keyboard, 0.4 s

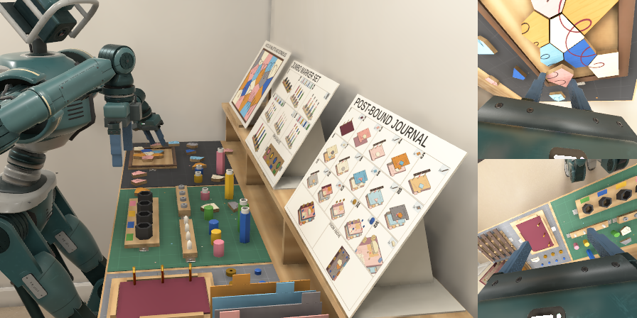R -254 362 1122, 1 100 0, -1 0 100, 110. L -316 603 2020, 32 91 27, -84 15 52, 45. Base. Camera 652, 1 31 95, 100 -2 0

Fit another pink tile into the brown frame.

L> a1 f10 s1 x6
